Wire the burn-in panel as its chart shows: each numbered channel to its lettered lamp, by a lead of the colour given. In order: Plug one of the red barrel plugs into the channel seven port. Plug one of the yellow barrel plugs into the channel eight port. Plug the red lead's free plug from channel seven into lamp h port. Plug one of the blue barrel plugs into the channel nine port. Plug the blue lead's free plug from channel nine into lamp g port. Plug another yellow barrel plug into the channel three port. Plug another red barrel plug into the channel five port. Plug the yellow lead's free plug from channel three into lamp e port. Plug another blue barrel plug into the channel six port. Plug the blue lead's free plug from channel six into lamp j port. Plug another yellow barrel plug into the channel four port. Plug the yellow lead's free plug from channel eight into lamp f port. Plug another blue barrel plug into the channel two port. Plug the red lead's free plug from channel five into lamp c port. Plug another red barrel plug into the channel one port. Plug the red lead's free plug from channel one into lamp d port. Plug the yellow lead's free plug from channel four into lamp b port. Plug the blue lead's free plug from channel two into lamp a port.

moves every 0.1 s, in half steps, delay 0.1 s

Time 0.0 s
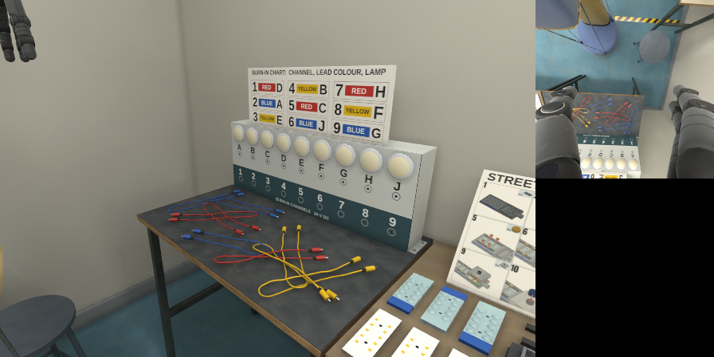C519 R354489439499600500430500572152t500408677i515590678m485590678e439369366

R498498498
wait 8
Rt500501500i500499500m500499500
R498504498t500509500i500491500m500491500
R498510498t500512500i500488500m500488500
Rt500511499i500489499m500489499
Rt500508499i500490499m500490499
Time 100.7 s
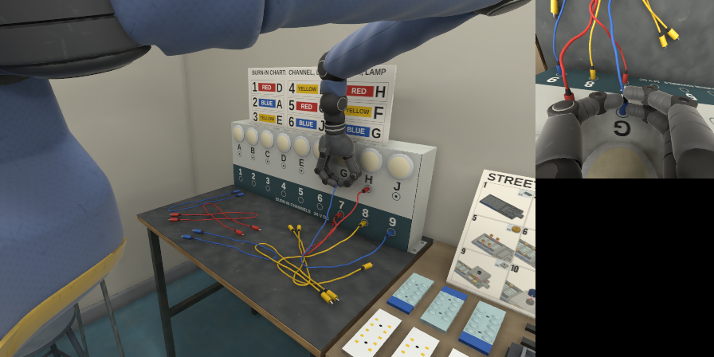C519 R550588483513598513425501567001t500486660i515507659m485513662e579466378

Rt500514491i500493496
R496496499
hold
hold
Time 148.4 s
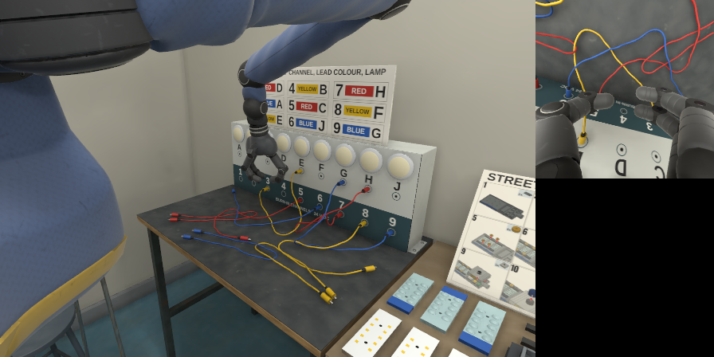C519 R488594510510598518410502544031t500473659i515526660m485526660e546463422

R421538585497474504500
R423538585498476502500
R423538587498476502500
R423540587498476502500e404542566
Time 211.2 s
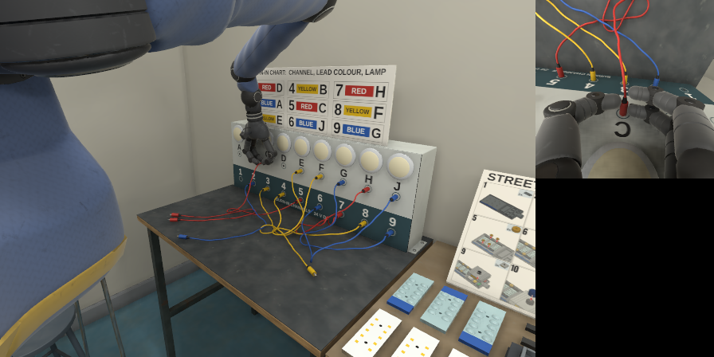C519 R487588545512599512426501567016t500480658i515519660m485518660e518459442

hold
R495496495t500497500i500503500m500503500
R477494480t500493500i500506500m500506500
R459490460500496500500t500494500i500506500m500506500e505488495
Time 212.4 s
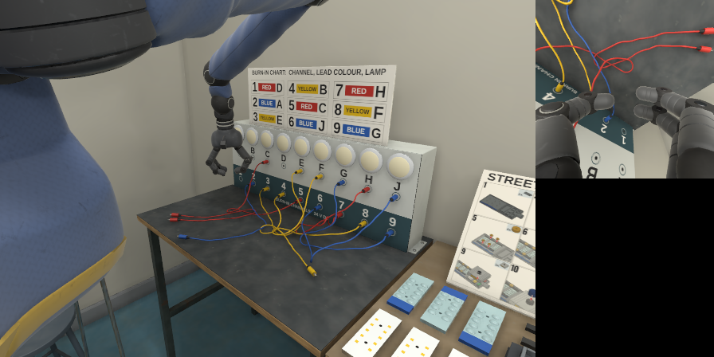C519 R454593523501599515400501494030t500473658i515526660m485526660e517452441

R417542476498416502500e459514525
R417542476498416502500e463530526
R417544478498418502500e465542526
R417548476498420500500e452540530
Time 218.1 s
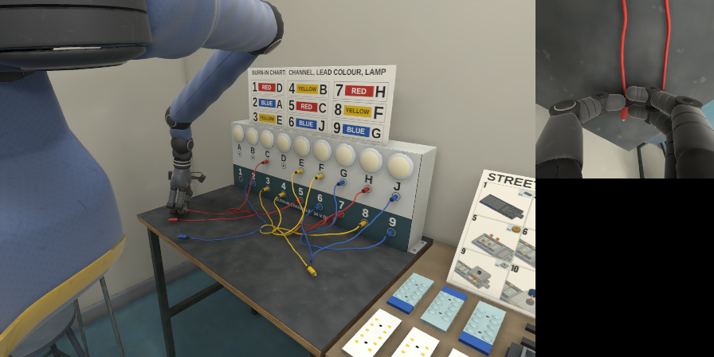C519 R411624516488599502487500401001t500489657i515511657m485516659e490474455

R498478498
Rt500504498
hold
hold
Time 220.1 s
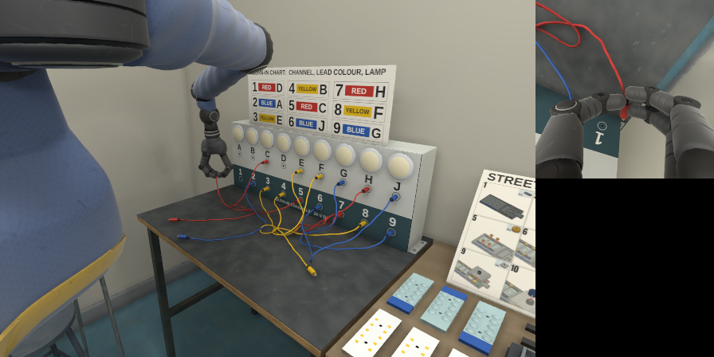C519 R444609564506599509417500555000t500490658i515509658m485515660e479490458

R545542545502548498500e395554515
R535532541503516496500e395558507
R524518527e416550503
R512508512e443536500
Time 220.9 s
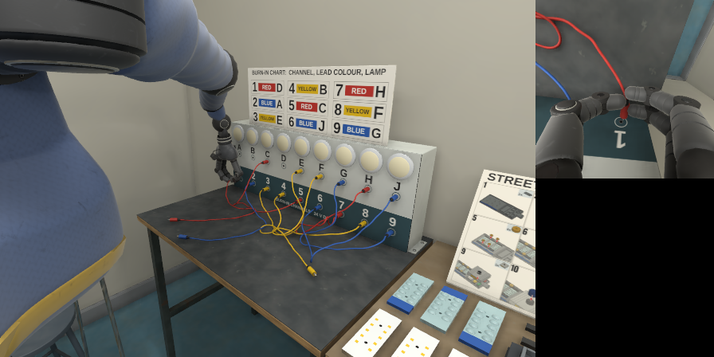C519 R452616572508599508425501566000t500490659i515510658m485516660e460500459

Ri500499500
hold
R498498491
R498496487
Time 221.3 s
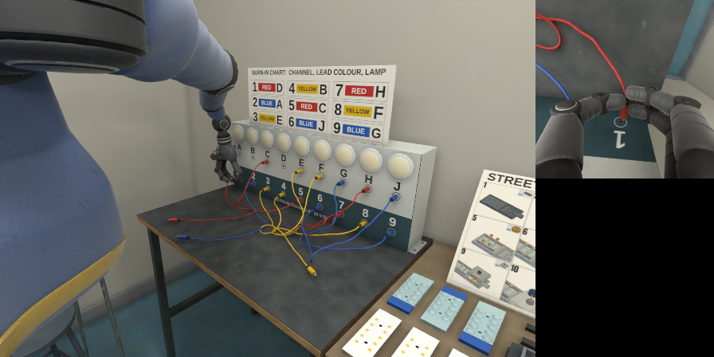C519 R451616572509599509425501566000t500490659i515510659m485516661e461500459

hold
hold
hold
R505502497
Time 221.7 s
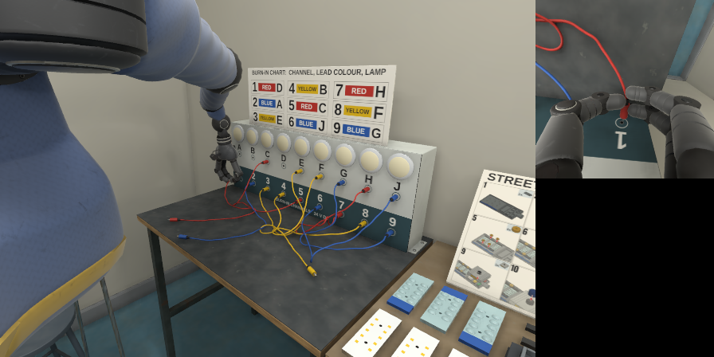C519 R451616571509599509425501566000t500490659i515510659m485516661e463499459

R513504498498498502500
R514506501
R509502504500498500500e445530498
R508496503
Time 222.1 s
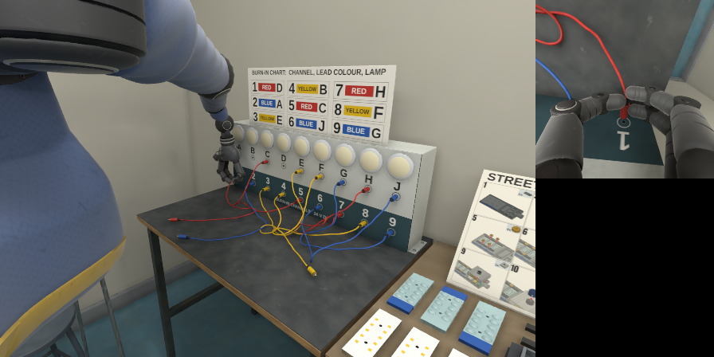C519 R454618573507599507424501565000t500490659i515510659m485516661e456503459

R506490501
R505492495i500498499m500492497e482512499
R503494492t500507495i500497498m500492496e496504499
Rt500508495i500496498m500491496e494508499
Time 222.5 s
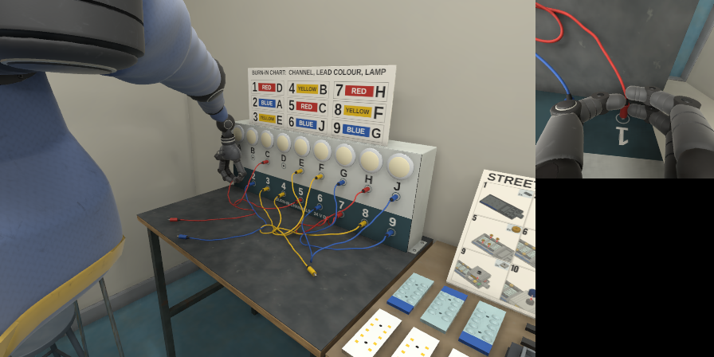C519 R455617574508599508424501565000t500490659i515510658m485516661e453504459

Rt500509494i500495498m500490495
Rt500511493i500495497m500489494
Rt500512492i500494497m500488494
R503496492
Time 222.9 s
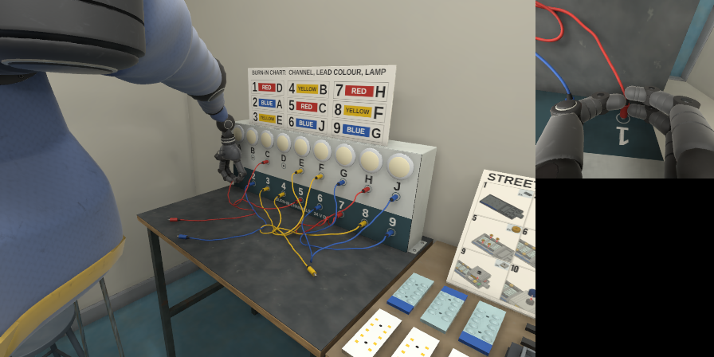C519 R455617574508599508424501565000t500490659i515509658m485515660e453504459

R507498497503502496500
R510498500505502495500e504502499
R512498500505502497500e506502499
R516496501e490512498
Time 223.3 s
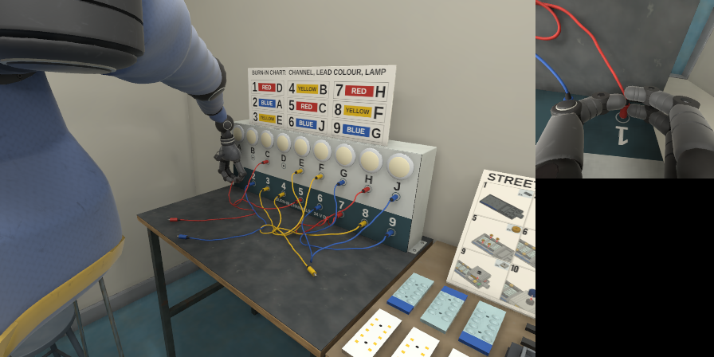C519 R455617575510599510424501565000t500490659i515509658m485515660e454503459

R514498501e478520498
R509496498
R505496493
R502496490
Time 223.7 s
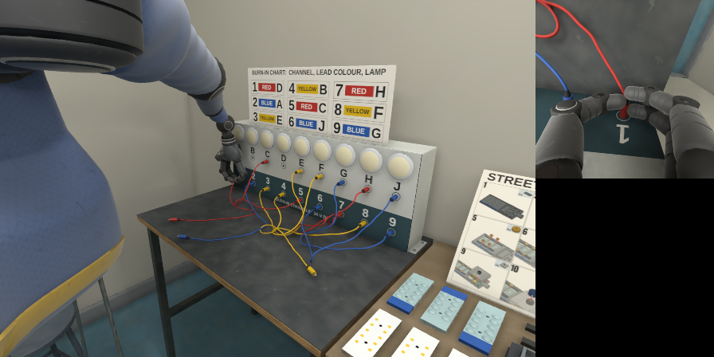C519 R456618575510599510424501566000t500490659i515509658m485515660e454503459

R502496488
R502494490
R502494490
hold
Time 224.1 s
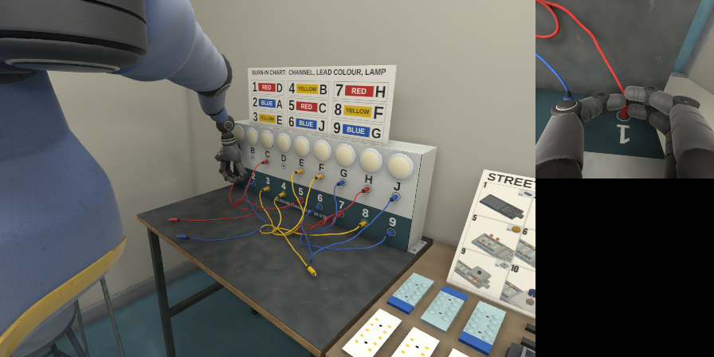C519 R456618575510599510424501566000t500491659i515509658m485515660e456501459

hold
Rt500506495i500498499m500492496
Rt500497498i500505501m500498498
Rt500490501i500510502m500503500
Rt500489501i500510502m500504500
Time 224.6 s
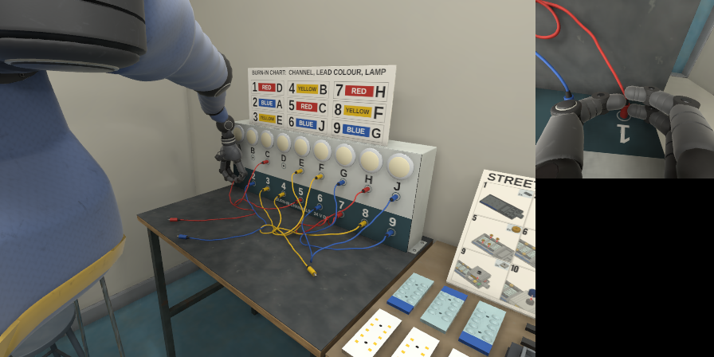C519 R456617575510599510424501566002t500488658i515511658m485516660e457501459

Rt500491501i500508502
Rt500497499i500503500
Rt500500499
R496498489t500498500i500502500m500503500
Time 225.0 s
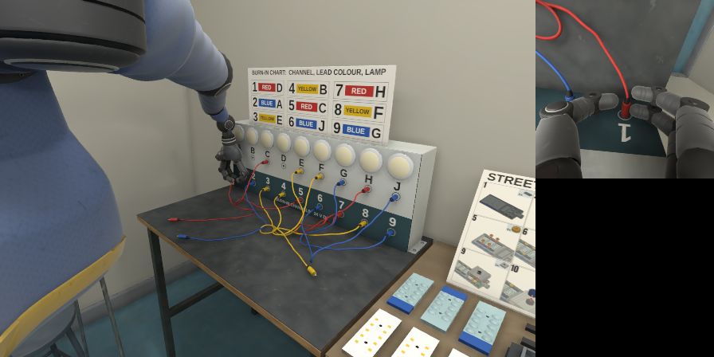C519 R456617575510599510425501566017t500479658i515519660m485519661e457501459

R482492474t500494500i500506500m500506499
R467482457i500506500
R459464448500486500500m500504500e582464495
R452452442498466502500t500498500e581470491
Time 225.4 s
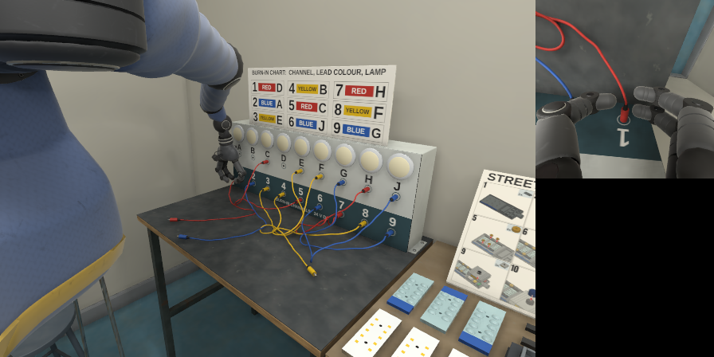C519 R452615570510599511424501565028t500474659i515524660m485524660e472493459

R448452440498450502500e576462488
R444472431498432502500e570460486
R441492422498418502500e568476486
R446506419496410501500e558488484
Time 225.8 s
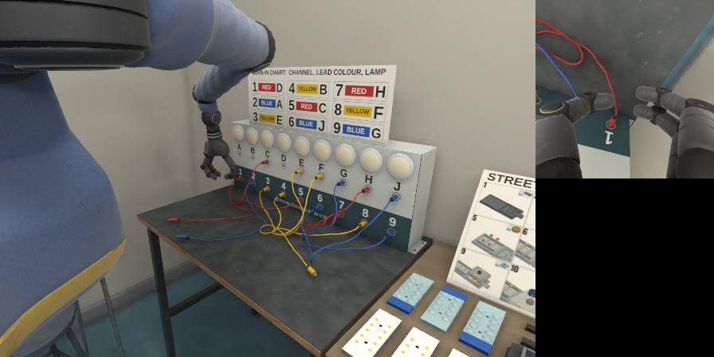C519 R440608556505599514404501528030t500473659i515525660m485525660e490484455

R452510420496408501500e547486486
R456510419496410501500e539480487
R458508421498410502500e530470489
R460514417496408501500e516472493
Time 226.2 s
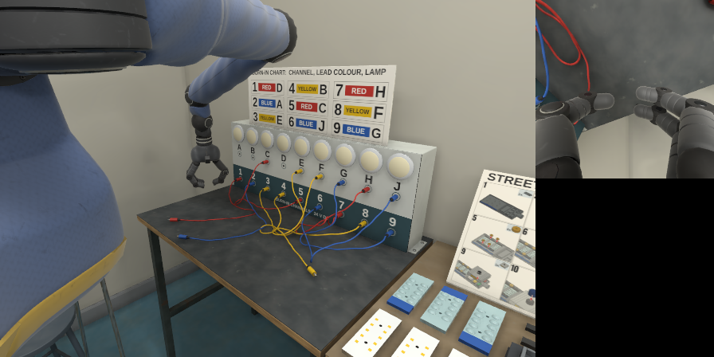C519 R430610539496599513408502462030t500473659i515525660m485525660e500478452

R460510417496408501500
R459514415496410501500
R457510415498412502500
R458516411498416500500e483476505
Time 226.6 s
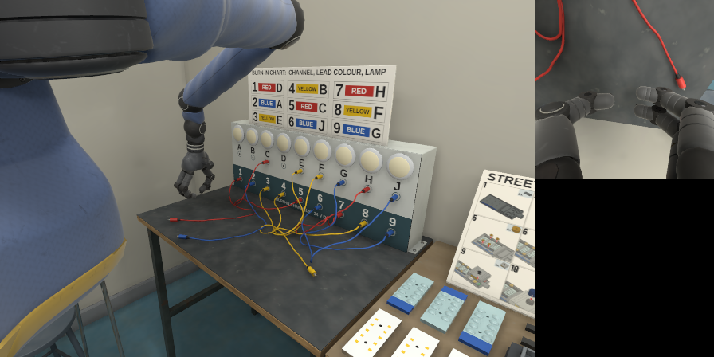C519 R422613521489599507452501412030t500473659i515525660m485525660e501471451

R457518413498426500500e474476507
R463520428498444500500e480492507
R471522446498464500500e487510506
R484514466498484500500e491510504
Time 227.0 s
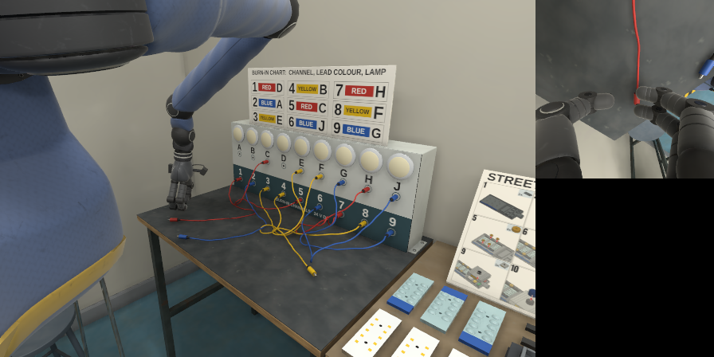C519 R413618503488599501501501400030t500473659i515525660m485525660e497468452

R493508482e493506503
R497502493498500502500
R496498497
R496496499500500500500
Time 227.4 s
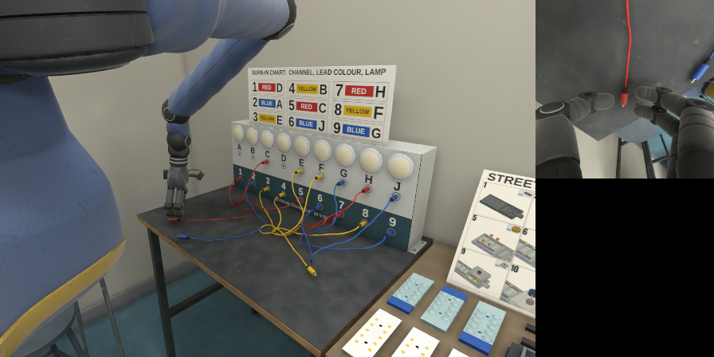C519 R412619501488599500503500400030t500473659i515525660m485525660e497468452

hold
hold
hold
hold
R498498502
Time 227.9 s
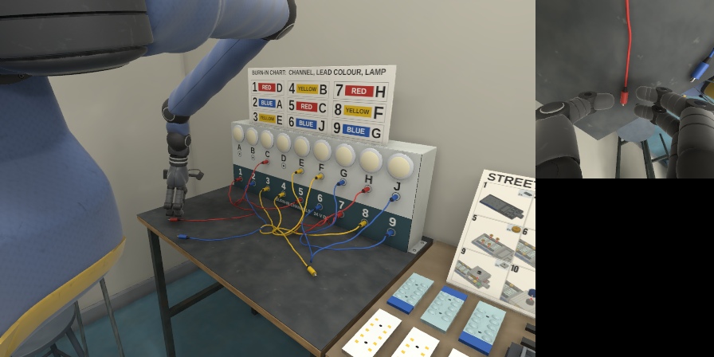C519 R412619501488599500503500400030t500473659i515525660m485525660e497468452

R497498504
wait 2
R498498500
hold
R498510500t500506500i500495500m500495500
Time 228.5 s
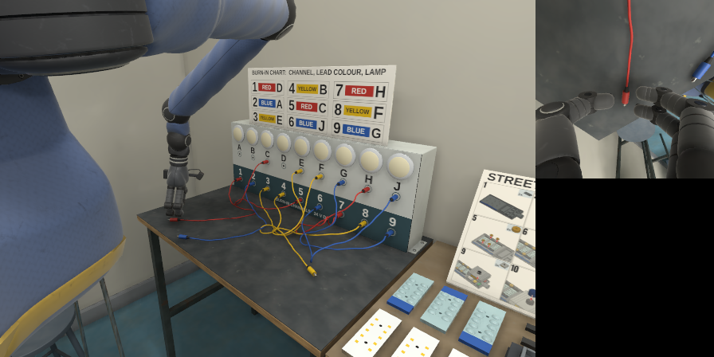C519 R412619502488599500503500400030t500473659i515525660m485525660e496468452

R498532498
R498544498i500495500m500495500
R498540498t500500499i500499500m500499500
R498528498t500503498i500497499m500497498
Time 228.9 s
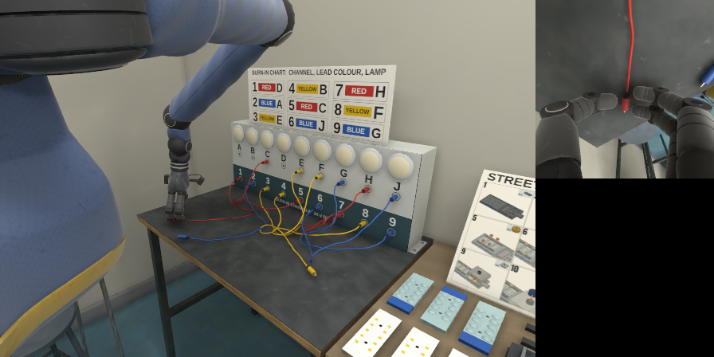C519 R412626502488599499503500400020t500478659i515521660m485521660e495474453

R500516498t500498500i500499500m500499500
R500510500t500502499i500497501m500496499
Rt500506498i500494500m500494498
Rt500510495i500491498m500491496
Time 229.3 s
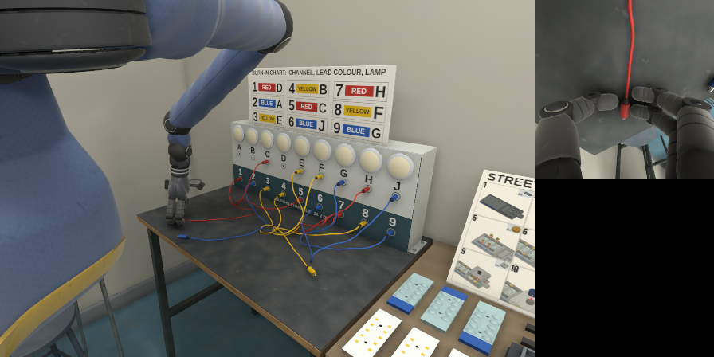C519 R412628502488599499503500400017t500479657i515519657m485518659e495475454

Rt500509496m500492497
Rt500506498i500492500m500493498
Rt500506498
R498500498i500495500m500493498
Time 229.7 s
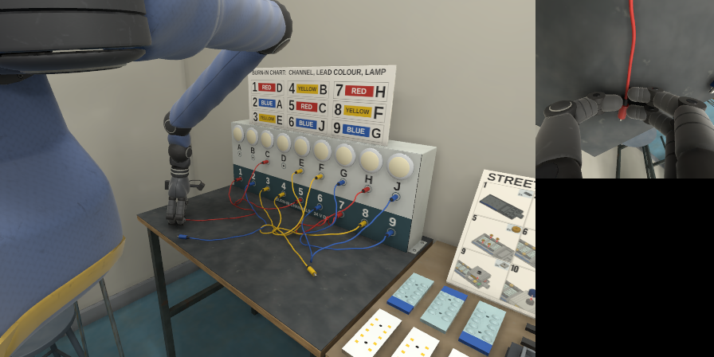C519 R412629502488599499503500400004t500486655i515512655m485513657e495476454

R498494498t500507497i500494500m500492498
R498484500t500508496i500494499
R498472500t500508496i500495499
R498466498t500505498i500498500m500494498
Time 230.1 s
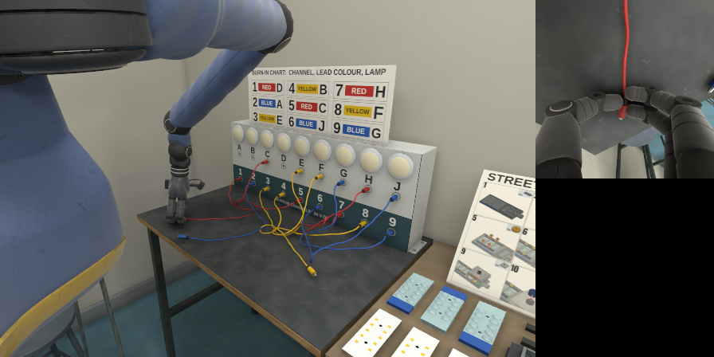C519 R412627502488599500503500400002t500486657i515509657m485512659e496474453

R498466498t500504499i500500501m500495499e500478498
R498474500
R496486499i500499500
Ri500498500m500494498
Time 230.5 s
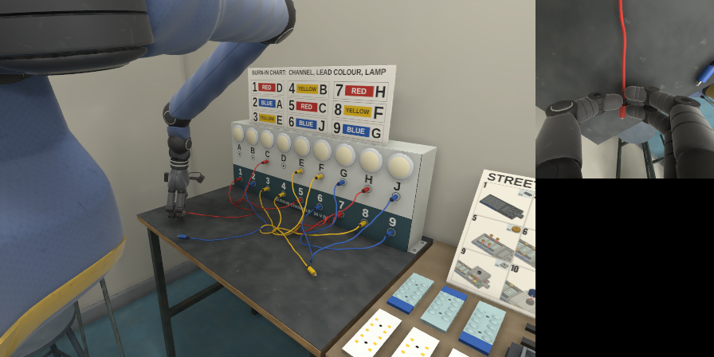C519 R412621502488599500503500400003t500486658i515509658m485512660e496470453

hold
hold
R505472497500508500500
R513444498500520500500
